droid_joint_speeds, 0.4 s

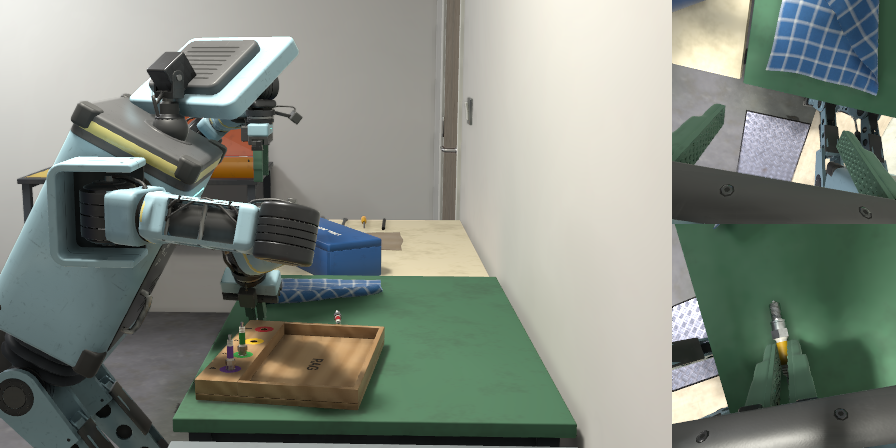R joints 118 26 -109 140 -124 54 42, 285 10 20, 5 48 -88, 99 -14 -2, 9. L joints 72 95 0 135 -54 116 -128, 255 386 270, 0 0 -100, 0 -100 0, 110. Torso joints 386. Base. Camera 506 -1806 557, -3 98 -18, 100 3 0

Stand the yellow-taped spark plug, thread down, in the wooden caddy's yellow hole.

[0.35, -0.15, 0.19, -0.15, 0.98, 0.22, 0.00, 1.00, -0.02, 0.00, 0.02, 0.00, 0.00, 0.00, 0.00, 0.00, 0.000, 0.000, 0.000, 0.000]
